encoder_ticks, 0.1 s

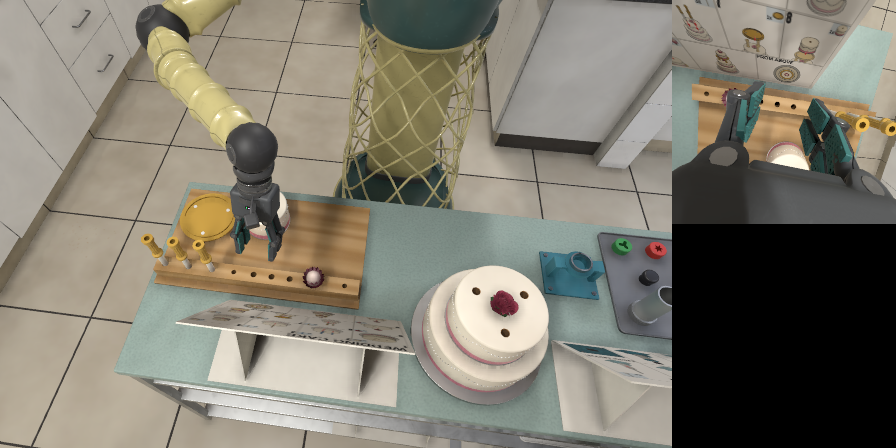R joints 52 51 122 106 55 86 -129, 777 -290 219, 29 -3 -96, -8 -100 0, 58. Torso joints 825. Camera 1182 -50 991, -53 -10 -84, -18 98 -1
2643,2634,3438,3257,2676,3030,582,58,825

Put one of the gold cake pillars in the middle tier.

2644,2678,3432,3240,2690,2997,570,58,825
